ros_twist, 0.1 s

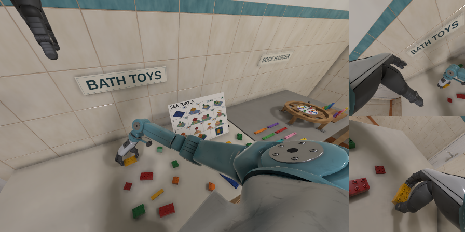R 539 -90 54, 1 0 -100, 16 99 0, 57, tips 15 12 125, 23 84 126, 7 84 125. L 472 -32 598, 0 0 -100, -100 0 0, 96, tips 15 12 123, 21 -106 124, 4 -106 125. Base. Camera 110 -55 634, 61 -50 -62, -63 -77 0

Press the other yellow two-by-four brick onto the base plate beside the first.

right_twist: {linear: {x: 0.000, y: -0.003, z: 0.033}, angular: {x: 0.00, y: 0.00, z: 0.00}}
right_gripper: {position: 0.042}
right_thumb: {thumb_x: 0.000, thumb_y: 0.000, thumb_z: 0.000}
right_index: {index_x: 0.000, index_y: 0.000, index_z: 0.000}
right_middle: {middle_x: 0.000, middle_y: 0.000, middle_z: 0.000}
left_twist: {linear: {x: 0.000, y: 0.000, z: 0.000}, angular: {x: 0.00, y: 0.00, z: 0.00}}
left_gripper: {position: 0.096}
left_thumb: {thumb_x: 0.000, thumb_y: 0.000, thumb_z: 0.000}
left_index: {index_x: 0.000, index_y: 0.000, index_z: 0.000}
left_middle: {middle_x: 0.000, middle_y: 0.000, middle_z: 0.000}
cmd_vel: {linear: {x: 0.000, y: 0.000}, angular: {z: 0.00}}
